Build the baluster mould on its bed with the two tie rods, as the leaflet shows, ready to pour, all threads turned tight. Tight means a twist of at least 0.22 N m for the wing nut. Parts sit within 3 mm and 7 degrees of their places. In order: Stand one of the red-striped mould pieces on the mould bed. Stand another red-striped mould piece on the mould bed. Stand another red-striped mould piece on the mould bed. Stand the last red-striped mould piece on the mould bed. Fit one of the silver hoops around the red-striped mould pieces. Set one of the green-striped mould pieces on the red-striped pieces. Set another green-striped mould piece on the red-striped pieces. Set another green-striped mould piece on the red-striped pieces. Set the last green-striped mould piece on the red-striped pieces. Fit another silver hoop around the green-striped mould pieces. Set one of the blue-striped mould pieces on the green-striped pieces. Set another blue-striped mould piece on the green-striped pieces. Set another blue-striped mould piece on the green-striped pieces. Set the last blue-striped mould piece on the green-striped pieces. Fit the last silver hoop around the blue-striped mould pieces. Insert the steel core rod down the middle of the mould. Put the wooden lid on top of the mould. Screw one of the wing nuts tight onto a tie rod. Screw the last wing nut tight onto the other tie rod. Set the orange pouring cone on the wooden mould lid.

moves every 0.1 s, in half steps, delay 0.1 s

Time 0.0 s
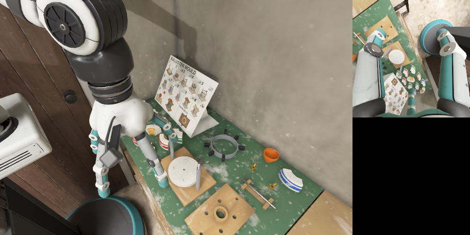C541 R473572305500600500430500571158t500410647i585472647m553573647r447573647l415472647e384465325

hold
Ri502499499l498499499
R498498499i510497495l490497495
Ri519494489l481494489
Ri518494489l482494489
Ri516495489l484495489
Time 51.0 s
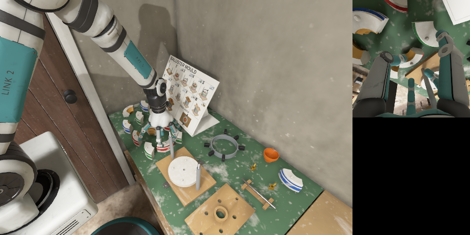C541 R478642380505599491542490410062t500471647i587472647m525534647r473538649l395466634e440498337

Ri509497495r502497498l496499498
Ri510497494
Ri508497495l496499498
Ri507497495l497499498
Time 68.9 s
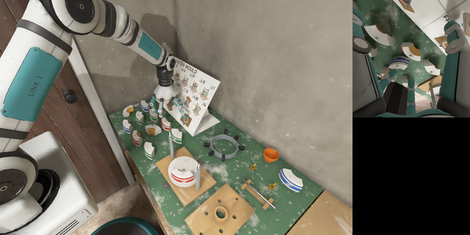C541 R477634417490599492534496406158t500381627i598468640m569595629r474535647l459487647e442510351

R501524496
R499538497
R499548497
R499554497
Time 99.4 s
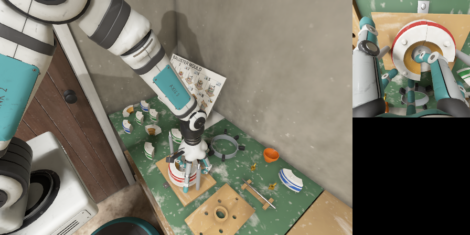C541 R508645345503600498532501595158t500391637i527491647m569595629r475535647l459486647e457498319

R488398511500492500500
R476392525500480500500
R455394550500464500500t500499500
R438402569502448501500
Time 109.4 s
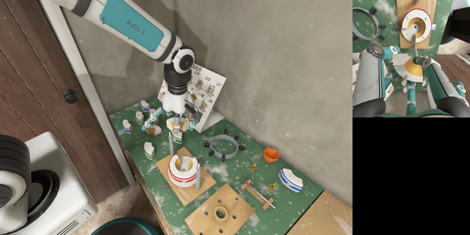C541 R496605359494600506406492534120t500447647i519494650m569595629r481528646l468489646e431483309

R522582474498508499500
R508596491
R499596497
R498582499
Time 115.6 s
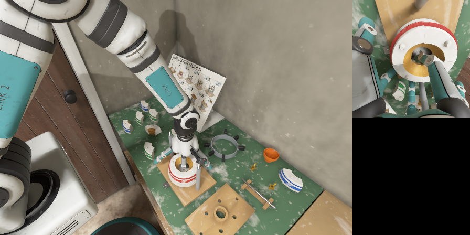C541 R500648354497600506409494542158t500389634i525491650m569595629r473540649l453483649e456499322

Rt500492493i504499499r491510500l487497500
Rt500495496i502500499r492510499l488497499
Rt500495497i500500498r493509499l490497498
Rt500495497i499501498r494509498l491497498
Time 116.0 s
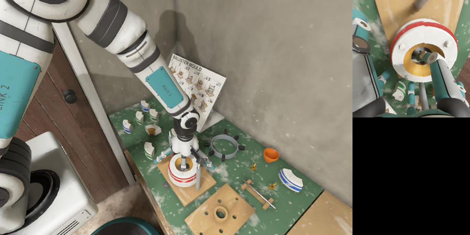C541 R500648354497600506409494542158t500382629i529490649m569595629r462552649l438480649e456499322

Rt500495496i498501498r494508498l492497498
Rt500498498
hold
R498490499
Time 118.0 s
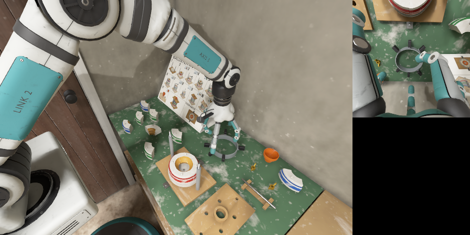C541 R536629372500600500539500592158t500382628i527491647m569595629r456561647l429477647e462506326

R551590524500566500500
R535562516500546500500
R517532507501524498500
R506510502501510498500
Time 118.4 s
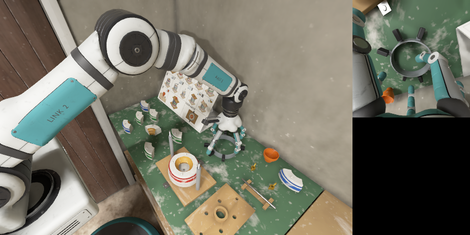C541 R546646376499600499573501568158t500382628i527491647m569595629r456561647l429477647e474524332

hold
hold
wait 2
Rt500500499i506498500
Ri512496503
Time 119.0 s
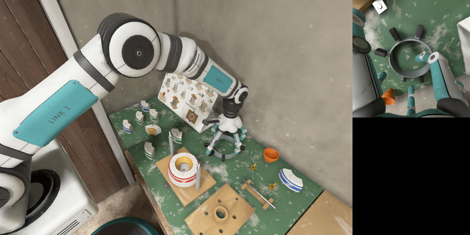C541 R546646377500600499575501567158t500382628i527491647m569595629r456561647l429477647e475526333

Ri512496503
Ri512496503
Ri513496502
Ri512496501
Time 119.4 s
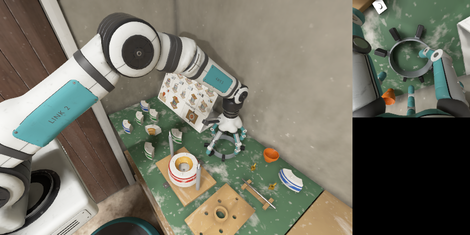C541 R546646377500600499575500567158t500382627i541487650m569595629r456561647l429477647e475526333

Ri510496500
Ri509497499
Ri509497499
Ri509497499
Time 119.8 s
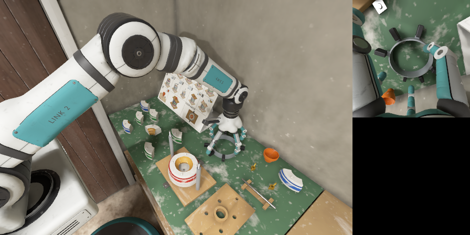C541 R546646377500600499575500567158t500382627i554482650m569595629r456561647l429477647e475526333

Ri509497498
Ri509497498
Ri509497498
Ri509497498
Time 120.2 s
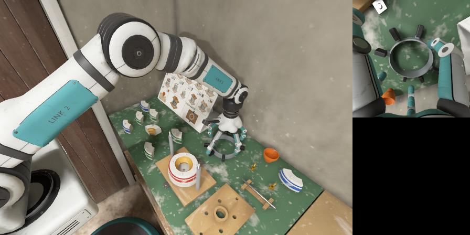C541 R546646377500600499575500567158t500382627i565479649m569595629r456561647l429477647e475526333

hold
hold
R499500497
R499506497
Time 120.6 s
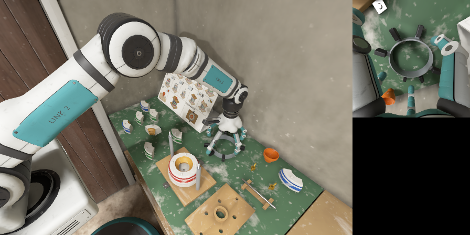C541 R546646377500600499575500567158t500382627i572477647m569595629r456561647l429477647e475526333

R499514497
R501522498
R501524498
R499524497
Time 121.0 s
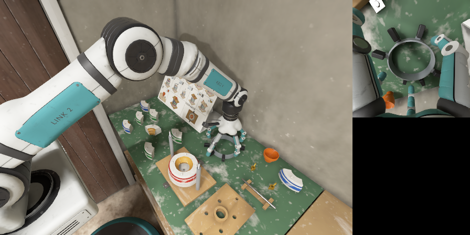C541 R546650376500600499575501567158t500382627i572476647m569595629r456561647l429477647e475528333

R499516497
R498510499
hold
hold
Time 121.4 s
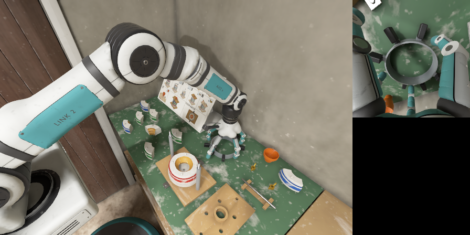C541 R546654376500600499575501567158t500382627i572476647m569595629r456561647l429477647e476530334

hold
Ri493502500r504495500l506502500
hold
Ri493502500r504495500l506502500
Ri495502500r502497500
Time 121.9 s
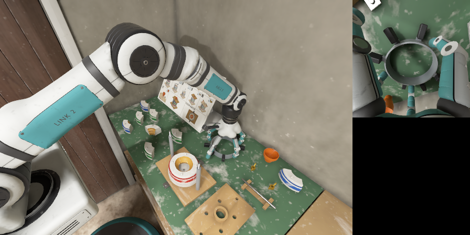C541 R546654376500600499575500567158t500382627i566478647m569595629r459557647l434478647e476530334

hold
Ri497501500
Ri496502500l502501500
Ri494502499l503501500
Ri494502499l504502499
Ri493501499r501498500
Ri494501500l505501500
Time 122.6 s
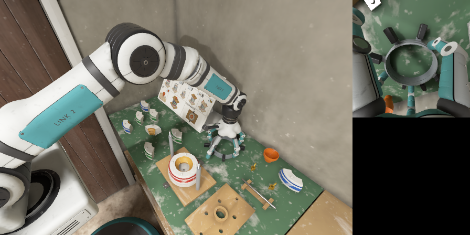C541 R546654376500600499575500567158t500382627i562480646m569595629r460556647l435479646e476530334

Ri494500501r502497499l506501501
R499496497i494500502r503496499l507500501
R499490497l508500502
R494478494501502498500
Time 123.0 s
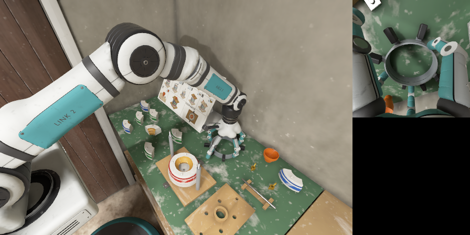C541 R546654376500600499575500567158t500382627i563479647m569595629r460555646l436479646e476530334

R478452486501508498500
R458428473500518500500
R433422456500528500500
R413430443500536500500
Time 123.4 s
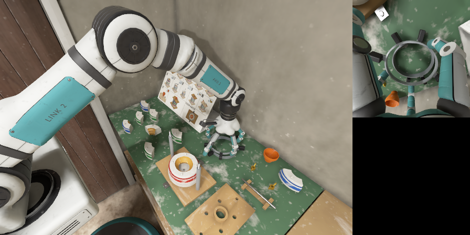C541 R542645374501600500579500562158t500382627i563479647m569595629r461554646l437478648e472520331

R401452435499540502500
R398476430499542502500
R396492429499544502500
R396498432499544502500
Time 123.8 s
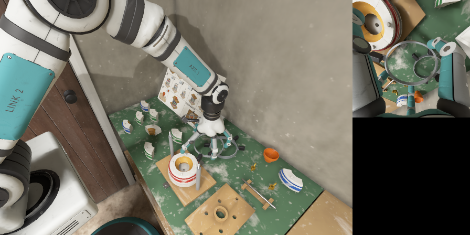C541 R522635361501600500593499537158t500382627i564479647m569595629r461554646l437478648e459501323

R405502437499540502500
R419506444499534502500
R446512462499524502500
R471516479499512502500
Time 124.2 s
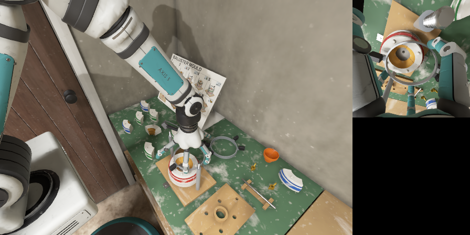C541 R502635347501600499600499508158t500382627i564479647m569595629r461554646l437478648e449492316

R488512492
hold
R499500497
hold
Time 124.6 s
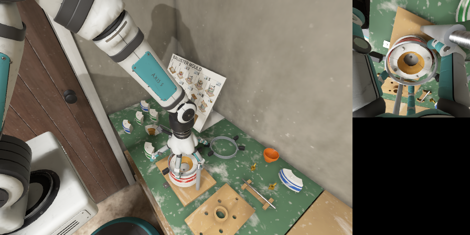C541 R498638345500600499600500503158t500382627i564479647m569595629r461554646l437478648e448492316

hold
hold
hold
R502500497501508503500
R503502495501514506500
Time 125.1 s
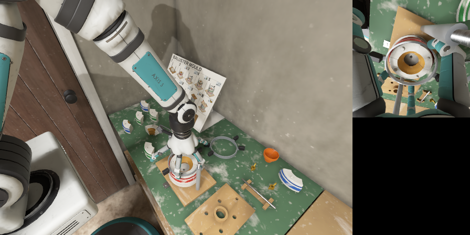C541 R499638345500600499600500502158t500382627i564479647m569595629r461554646l437478648e448492316

R503506495499510504500
R501508498
R500508500
R498508499
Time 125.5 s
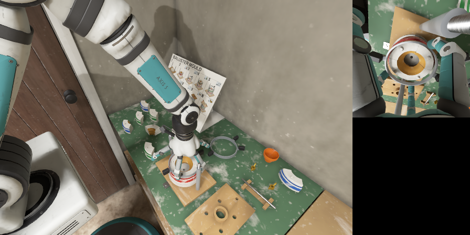C541 R499640344497600499600503496158t500382627i564479647m569595629r461554646l437478648e451493316

R498508499
R499508497
R499508497
R499506497
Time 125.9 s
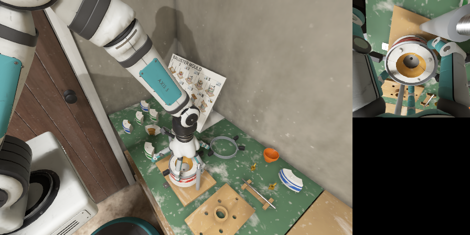C541 R499642344497600499600503496158t500382627i564479647m569595629r461554646l437478648e452494317

R498504499
R498502499
hold
R499500497
hold
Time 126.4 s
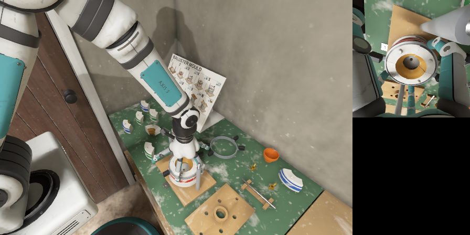C541 R499643344497600499600503496158t500382627i564478647m569595629r461554646l437478648e453495317

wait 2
Ri509497499r496506500l493498500
R498500499500500500500i511496498r495507500l492497499
Ri513496498r495507500l490497499
Ri506499499r499501500l497500499
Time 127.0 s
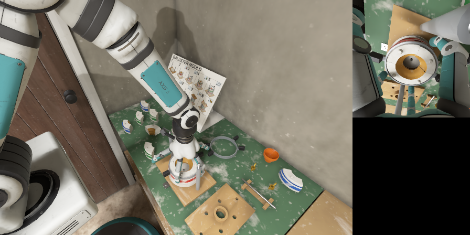C541 R499643344497600499600503496158t500382627i571476646m569595629r457559646l431476647e453495317

Ri500501501l502502500
Ri497502501r501498501
Rr501498501
hold
Ri499500500
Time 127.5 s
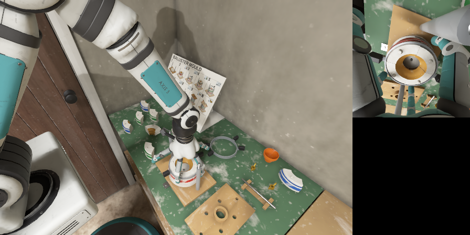C541 R499643344497600499600503496158t500382627i573476647m569595629r458558647l431477647e453495318

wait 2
R499490497
R498478499
R499452504500504500500
R499424516500512500500
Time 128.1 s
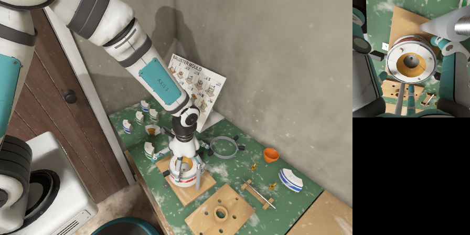C541 R499640345497600499600503496158t500382627i572476647m569595629r458558647l431477647e452494317

R496406543498528499500
R494400568497544498500
R494404589494556498500
R493416598494564498500
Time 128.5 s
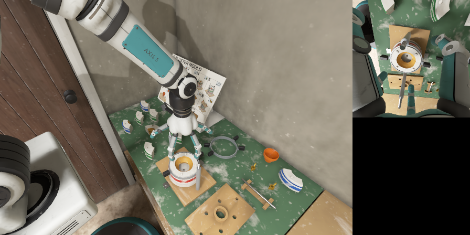C541 R498620356498600498596501472158t500382627i572476647m569595629r458558647l431477647e441488314

R492448603494568501500
R493484605494568501500
R494530604494568501500
R495566599494566501500
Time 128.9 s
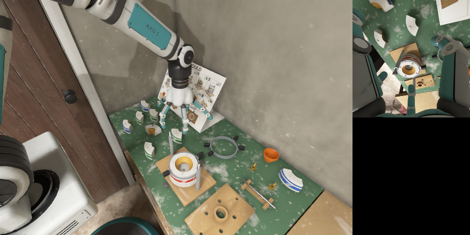C541 R497612378496600494571499430158t500382627i572476647m569595629r458558647l431477647e439489322

R493590587496558502500
R494600568499546502500
R495598540500530500500
R499586516501514498500
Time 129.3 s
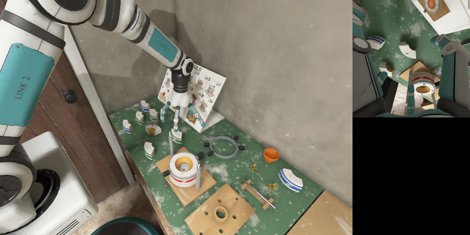C541 R495631396492599492539496408158t500382627i572476647m569595629r458558647l431477647e448503338

R501558503
R501532496
hold
hold
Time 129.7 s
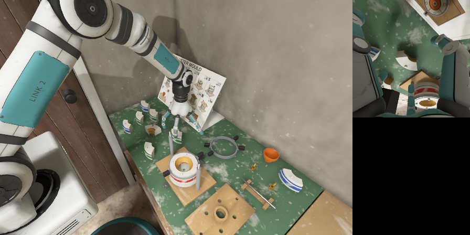C541 R495642397492599493536496407158t500382627i572476647m569595629r458558647l431477647e452510344

hold
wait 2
Ri487504502r508489501l513504501
hold
Ri488504501r508489501l513504501
